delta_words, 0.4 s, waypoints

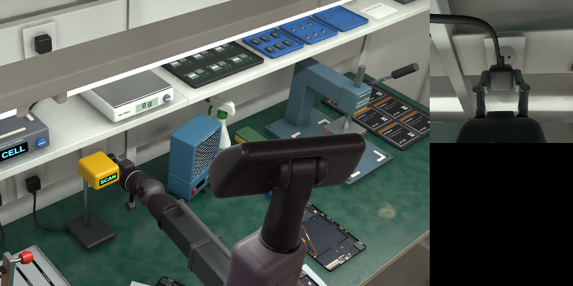R -187 1099 1343, -64 15 75, -76 1 -65, 35. Camera 1260, 6 60 80, 100 -10 0

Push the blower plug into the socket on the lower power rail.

R left 23 down 12 away 15 tipnear 3 ccw 1 tipright 2 close 35
